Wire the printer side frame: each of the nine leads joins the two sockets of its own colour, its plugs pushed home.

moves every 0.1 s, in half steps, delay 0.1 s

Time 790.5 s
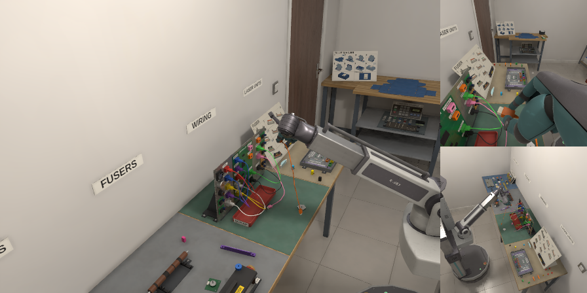C528 R558673590462581545576500565000t516536621i516562622m507532572r492529565l483530558e580646544

hold
hold
hold
hold
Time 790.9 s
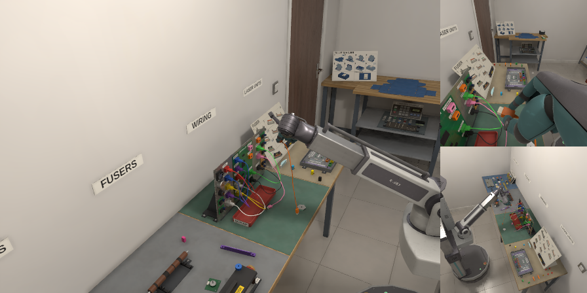C528 R558673590462581545576500565000t516536621i516562622m507532572r492529565l483530558e580646544

hold
hold
hold
hold
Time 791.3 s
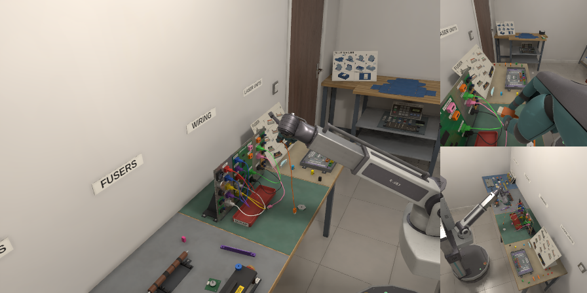C528 R558673590462581545576500565000t516536621i516562622m507532572r492529565l483530558e580646544

hold
hold
hold
hold
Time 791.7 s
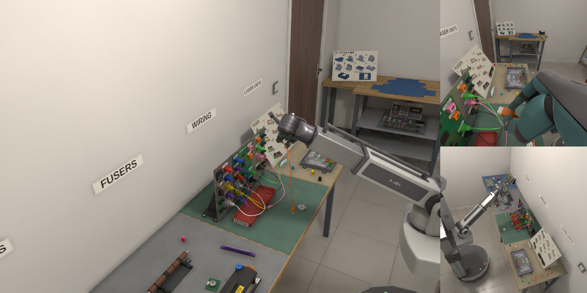C528 R558673590462581545576500565000t516536621i516562622m507532572r492529565l483530558e580646544

hold
R496506509t501507498m500500501
R489512516t501508497i501493498m500500499
R487516519r500500498l501501500
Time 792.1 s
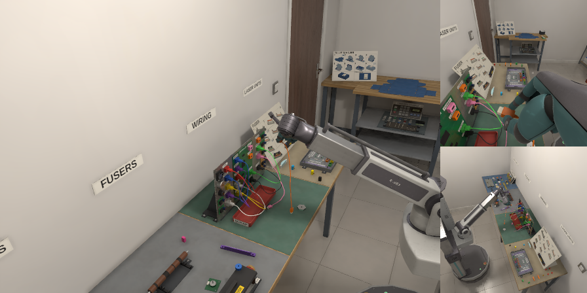C528 R558673590462581545576500565000t516536621i516562622m507532572r492529565l483530558e579647544

R487516519t500509497i501491498
R487516519m500500499
R485514519m500500499
R486514525
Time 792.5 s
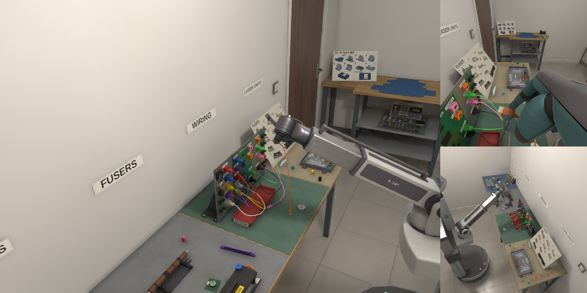C528 R555677594462581545576500565000t516536621i516563622m507532571r492529564l483531557e576650548

R486514533
R485514541
R486512545
R485514550
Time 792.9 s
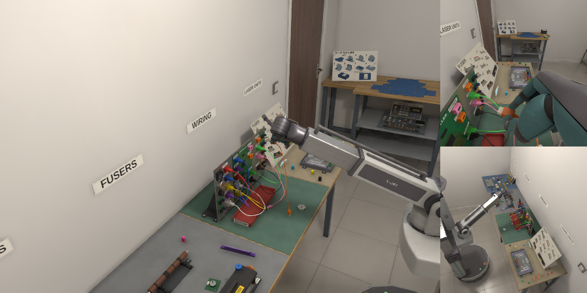C528 R551680601462581545576500565000t516536621i516563622m507533570r492529564l483531557e573652555

R486520557
R485530564
R486542570500498500500t501510497i501490498
R485556566500492502500t502512496i502488497
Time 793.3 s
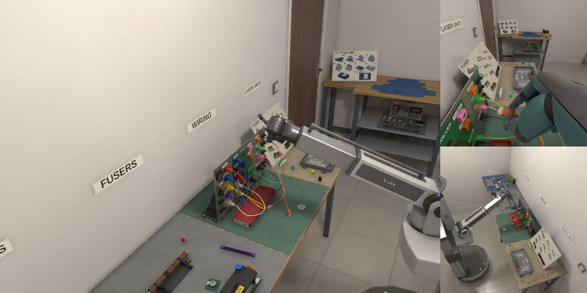C528 R549684612462581545576500565000t516536621i516563622m507533570r492529564l483531557e571656563

R486568559502486502500t502514494i502485496
R486580547502480502500t502516493i503483495
R484592535502474502500t502518492i503482495
R485594531503472504500t502519491i503480494
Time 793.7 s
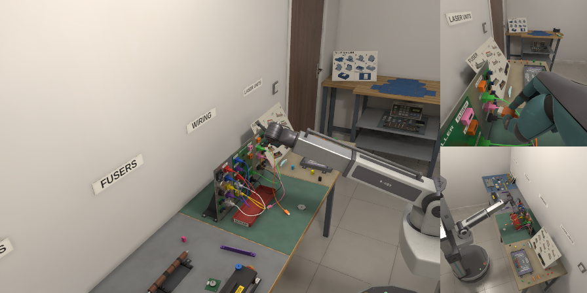C528 R545701626456580541568500573000t516537621i516562622m507533570r492529564l483531557e573673575

R483586528503472504500
R474564527500480502500
R466538526500490500500
R469518522500496500500
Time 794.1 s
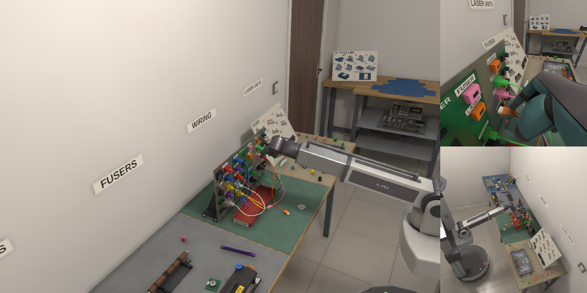C528 R540717631449579534555500584000t516538620i516563622m507533570r492529564l483531557e574685581

R478508514t501515493i503482495
R489500508t501509496i502488497m500500499l501500500
Rt500507498i501490498
hold
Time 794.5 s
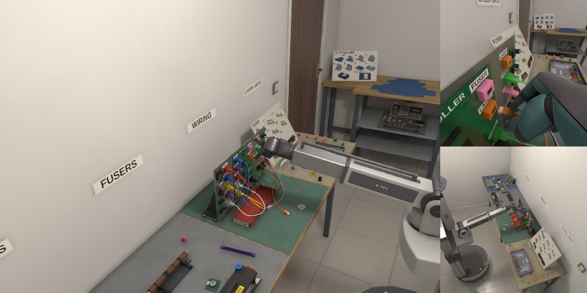C528 R536719634449579533554500584000t516537620i516563622m507533570r492529564l483531557e572686583

Ri501491498
Rt501510496
R498502500
R492504501507498503500
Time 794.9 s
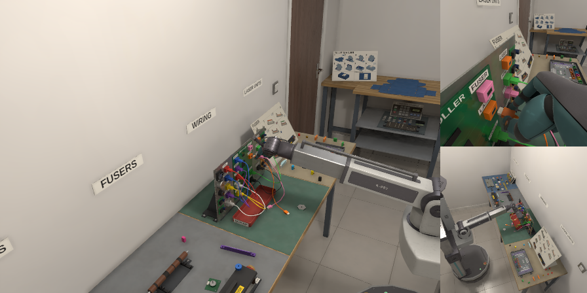C528 R536719634449579533554500584000t516535621i516562622m507532570r492529564l483531557e572686583

R489506504511498504500
R491504504
R492502503
hold
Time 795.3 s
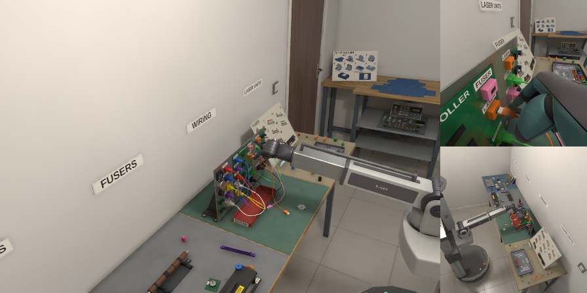C528 R534719635447576537553497584000t516536621i516562622m507532570r492529564l483531557e571689582

R496500503
R496498503501500496500
R496498503503500493500
R497500505500494498500t502512496i502490498
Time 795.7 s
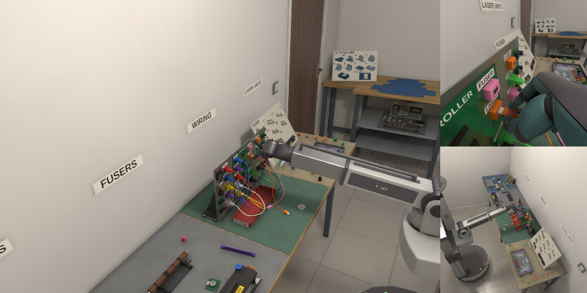C528 R533719635448577537553495584000t516536621i516562622m507532570r492529564l483531557e569688582

R499500506497492507500t502514495i502487497
R501500504497498515500t502516494i502485496
R498502500497506517500t502509497i501492498
R498502498499510508500
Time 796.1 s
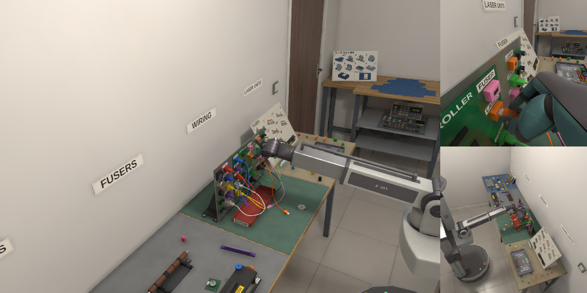C528 R533719635444575535551499586000t515536621i516562622m507532570r492529564l483531557e572688583

R496498499500510500500t503510497i502490498
R496498501502502489500t503512495i502487497
R496498503503494485500t503513494i502485496
R496500503503494493500t503515493i502483495
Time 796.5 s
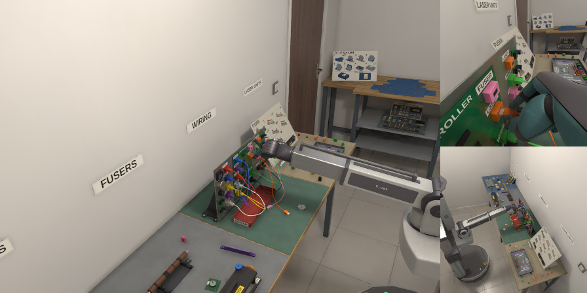C528 R533719635446575538555498584000t515537621i516563622m507532570r492529564l483531557e570688582

R498502502501498504500t503517493i503481495
Rt504518492i504479494
hold
R498500502
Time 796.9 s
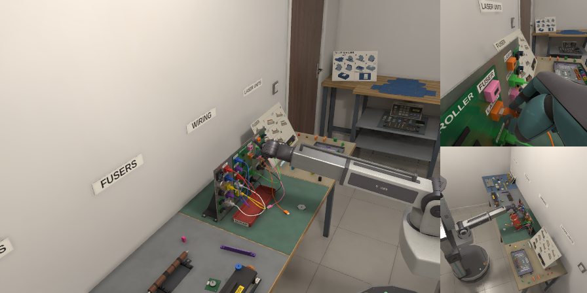C528 R533719635445575537554497584000t516538620i517563622m507532570r492529564l483531557e571689582

hold
hold
R496500499498512511500
R495502497495522519500
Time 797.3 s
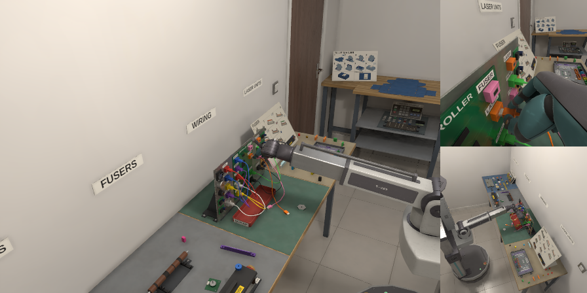C528 R533719635445575537554497584000t516538620i518563623m507532570r492529564l483531557e571689582

R495504497502516524500
R498504498511504526500
R498504498515500528500
R498502500517500527500t506518492
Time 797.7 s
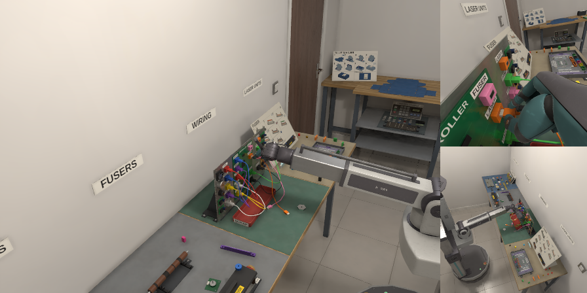C528 R533719635438564545562506578000t515538620i518563623m507532570r492529564l483531557e572692580

R498504500516500523500
R498504498516500521500
R496504499515504518500t500514495i500481494
R496506499512506512500t500512496i500483495
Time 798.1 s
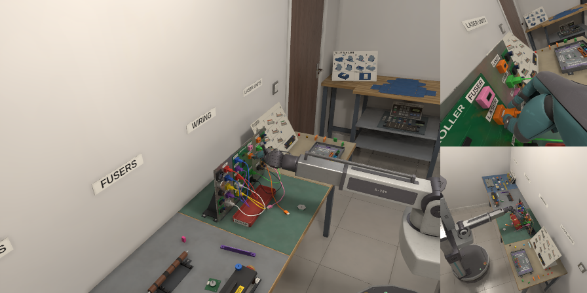C528 R533719635428546552561507579000t517538620i519563623m507532570r492529564l483531557e576700577

R496502503505498505500t501514494i501481494
R497500505496490501500t502517493i503479494
R497498505486498499500t503518492i504478493
R492498501481512495500
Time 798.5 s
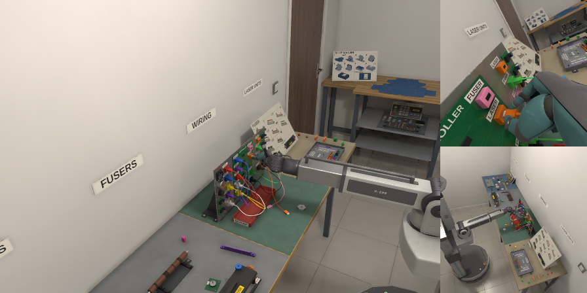C528 R532719635425540553560507580000t514537621i516562622m507532570r492529564l483531557e577702576

R492498501489506496500
R494500503500492500500
R497504505511486502500
R497506505515488505500
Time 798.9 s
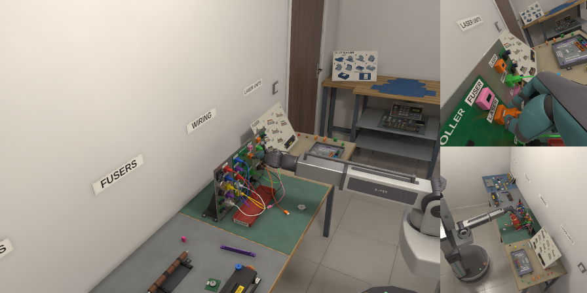C528 R532719635426545550561511579000t515538621i520562623m507532570r492529564l483531557e577700577

R494504501505502505500
R492500499492514501500
R492498501491508497500
R494498503499496496500
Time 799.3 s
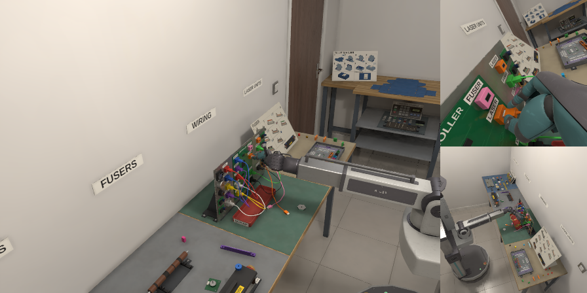C528 R532719635427542553563512577000t515538620i520563623m507532570r492529564l483531557e575700577

hold
R494500503502496498500
hold
hold
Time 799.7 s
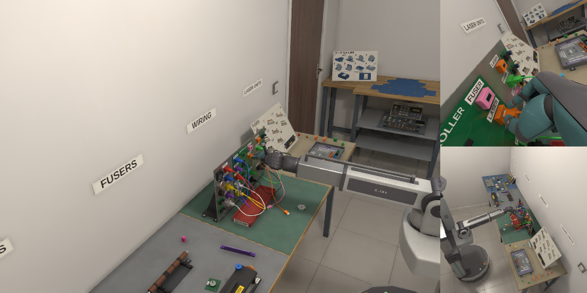C528 R532719635426543551561510579000t515538621i520563623m507532570r492529564l483531557e576700577

R492504501501504508500
R490506502503506516500
R493504505500496512500
R493502507494488503500
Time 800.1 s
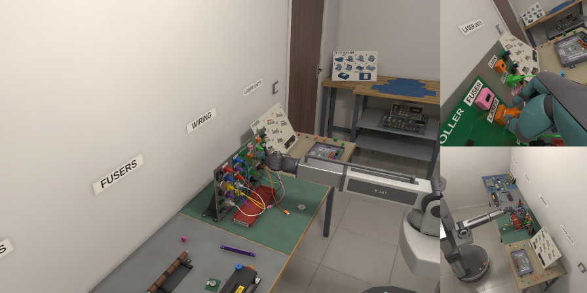C528 R532719635425538554562513577000t514538620i520563623m507532570r492529564l483531557e576702576

R491500506487498498500
R489498504483512497500
R489500504489506496500
R491502506498492498500
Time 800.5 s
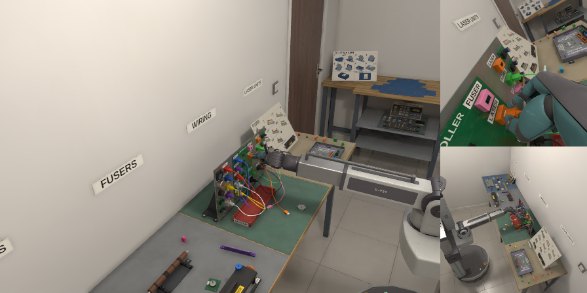C528 R532719635425542551563520575000t513538620i520563623m507532570r492529564l483531557e575698578

R493506507509484504500
R493508505514486508500
R491506504503502506500
R488500500492516501500
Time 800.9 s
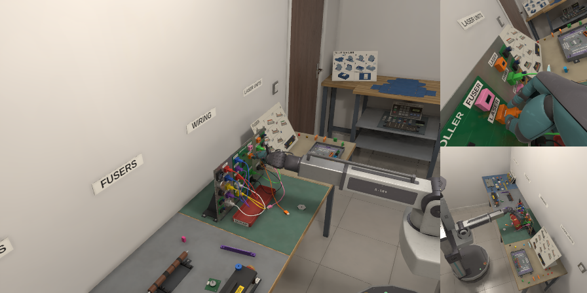C528 R532719636420537548557517581000t514538620i520563623m507532570r492529564l483531557e579701578

R488500502493508497500
R491502504499494496500
R493502505
R492502503500496498500
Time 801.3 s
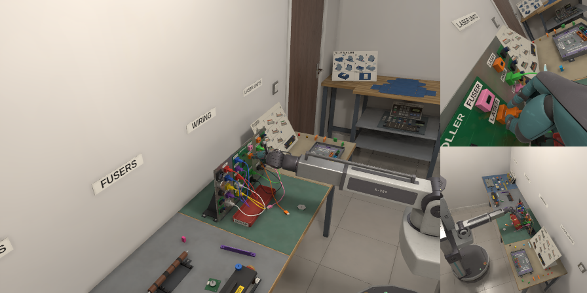C528 R531719636423540549560519578000t513539620i520563623m507532570r492529564l483531557e577700579

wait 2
R494502503
R496502503t504516494m500500501l500500501
Rt503510497i499482495m500500504r499500503l500500502
Rt502498500i497494499m500501511r499501506l500500505
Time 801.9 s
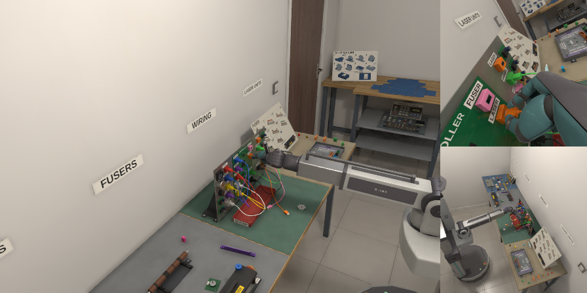C528 R532719636422540549559519578000t513538620i520563623m507532570r492529564l483531557e578699579

Rt502490501i497504500m500502510r499502512l500501512
R494502501t502489501i497507501m499503509l500501508
Rt501491501i497507500m499503508r500501507
Rt500496501i498505500r500501503l500501502
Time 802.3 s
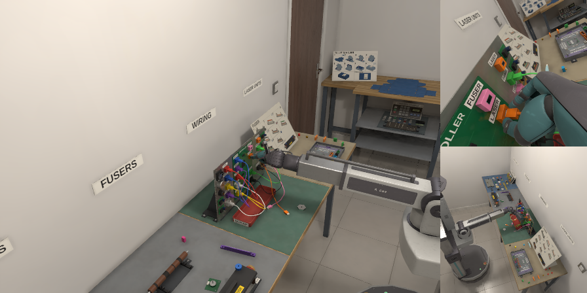C528 R531719636422540548559519579007t515528622i516567623m506535582r491531576l482531566e577699579

Rt500499500i500501500m500501503r500501503l500501504
Ri500499500m500501501
R503500504m500500501
R507500503502500498500i500499500
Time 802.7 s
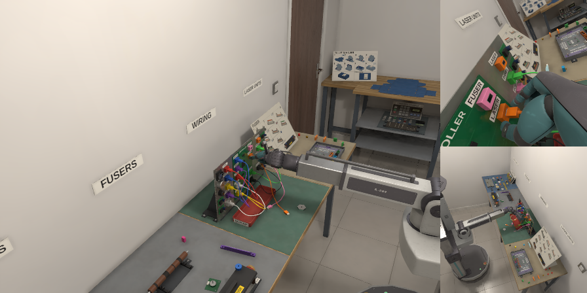C528 R531719636422540548559519579011t515526622i515569623m506536586r491532579l482532570e577699579

R516502497509496492500
R522504488516492489500r500500499
R525502483518488487500
R524502486518490487500
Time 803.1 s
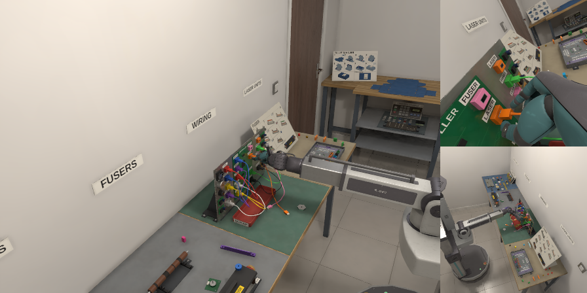C528 R535720634423541548556509582011t515526622i515569623m506536587r491532579l482532570e581701577

R515502491513494492500
hold
hold
hold
Rt500501500i500497500
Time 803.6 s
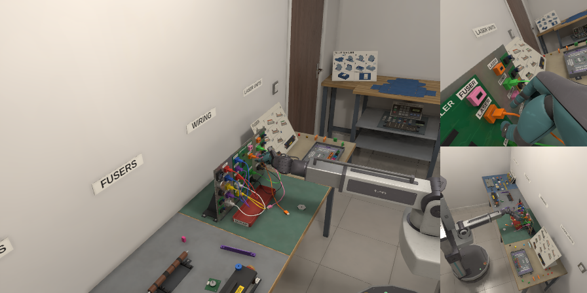C528 R537720632423542548553500585011t515526622i515568623m506536587r491532579l482532570e586704574

Rt500505500i501494499
Ri501494499
Rt500504500
Rt500504500i500501500
Rt500504500
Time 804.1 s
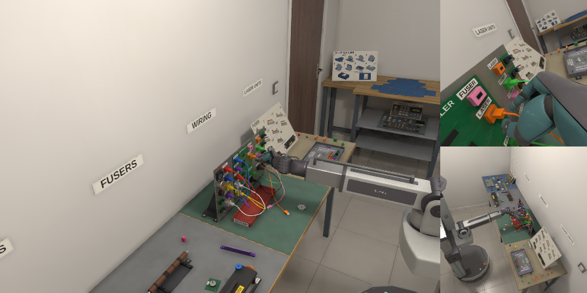C528 R537720632423542548553500585003t515531622i516562622m506536587r491532579l482532570e585704574

Rt500504500i500503501
Rt500504500
Rt500504500i500501500
Rt500504500i500497499
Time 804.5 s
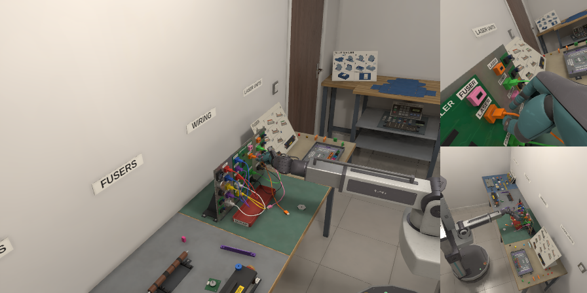C528 R537720632423542548553500585000t515536622i516565623m506536587r491532579l482532570e585704574

Rt500504500i500497500
Rt500504500i500501500
hold
Rt499504500i500499500
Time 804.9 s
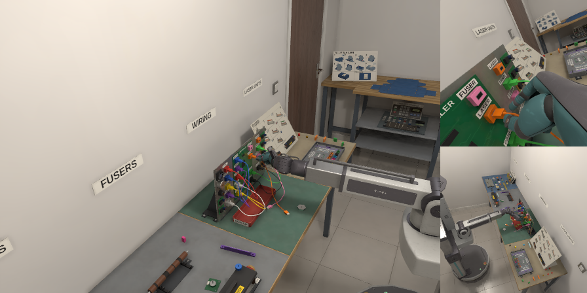C528 R537720632423542548553500585000t516539622i516563622m506536587r491532579l482532570e585704574

Ri500496499
Rt499504499i500495499
Rt499506499
Ri500503501
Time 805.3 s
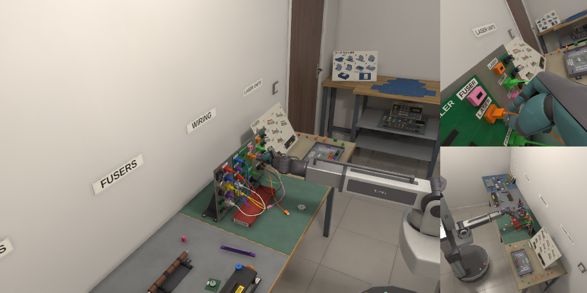C528 R537720632423542548553500585000t516540623i516560622m506537588r491532579l482532570e585704574

hold
Rt500507499i500502501
Rt499507499i500497500
Ri500495499
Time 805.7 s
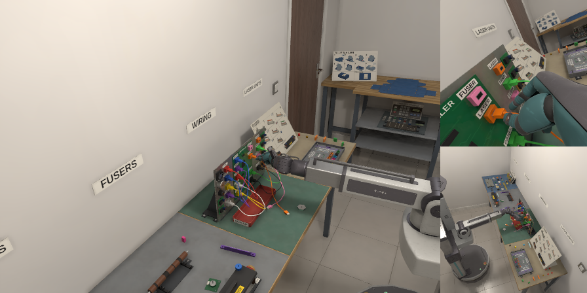C528 R537720632423542548553500585000t516541624i516563622m506538588r491532579l482532570e586704574

Ri500495499
R495500505t499506498i501496499
R491502508
R489502508
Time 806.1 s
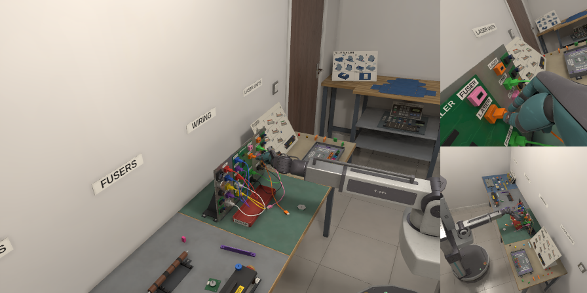C528 R537720633423542548553500585000t516542624i517558621m506538588r491532579l482532570e585704575

R489500508498500500500i499503501
R489500508492498503500i499506501
R491502508491494506500i499505501
R490502510492496503500i500499500
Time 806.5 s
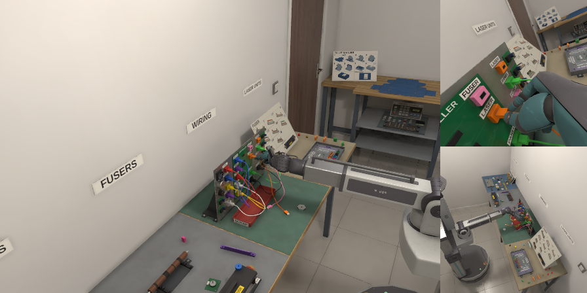C528 R535720633422542546552504585000t515543624i516562622m506538588r491532579l482532570e584703576

R490502510496498501500t500503498i501496499
Rt500502498i501495499
hold
Rt500501499i499503500
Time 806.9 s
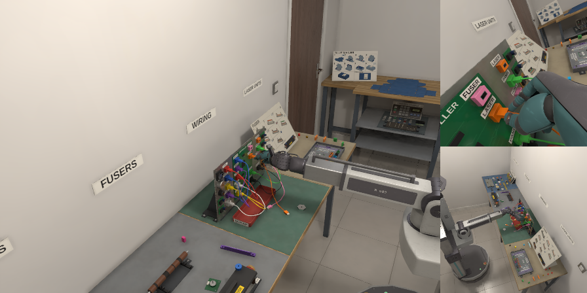C528 R535720634421542544551506586000t515542623i516560622m506537587r491532579l482532570e584702577

Rt500500499
hold
R493502507498496502500i499504501
R494502509498494502500t501503499i500504501m500499499r500499499
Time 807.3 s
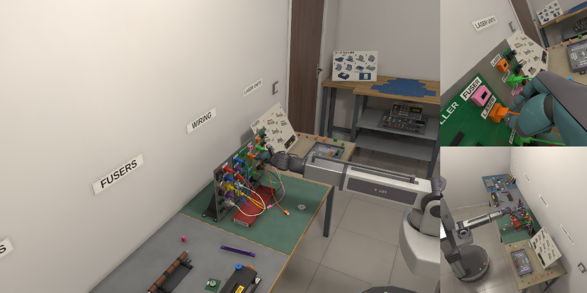C528 R535720634420542543550507586000t515542621i516564622m506537587r491532579l482532570e585702578

R493502507498502500500t501507498i500499500m501498497r500499496l501500498
R491502504498512500500t502509497i501495499m501498496l501499496
R491502504500506500500t502511497i501493499m501498496r500499496
R493502507500496500500t502507498i501497499m500498496r500499496l501499496
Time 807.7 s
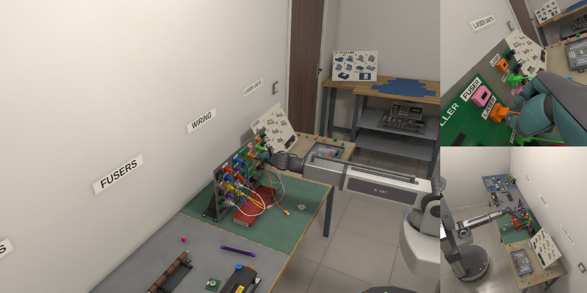C528 R534720634421542545552507585000t514543621i516565622m506537585r491531575l483532567e583702577

Rm500498496r500499496
R494502509m501498496r500499496
Rm501498496
hold
Ri500497500r500500498
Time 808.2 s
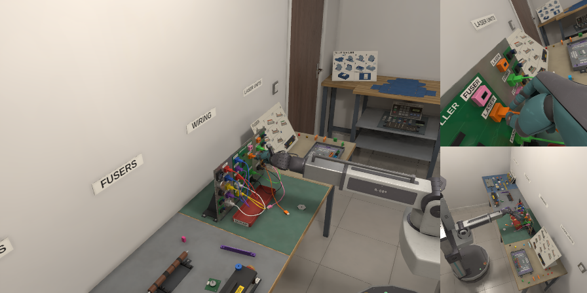C528 R534720634420542543550508586000t514544621i516565622m506536583r492530572l483531563e584702578

R494502509500496500500m501498497
R492502512498494502500
R490502510498502502500
R487502506498510500500t502507498
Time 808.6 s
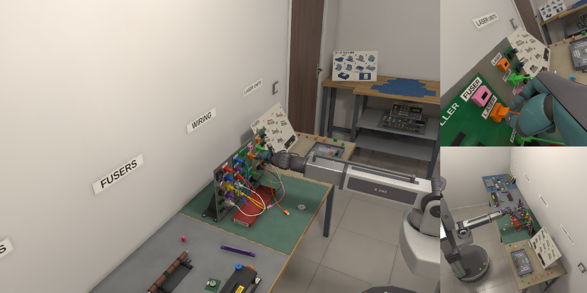C528 R534720634419542542549509587000t514543621i516564622m506536582r492530572l483531563e585702578

R487504506498506500500
R490504510498496500500
hold
hold
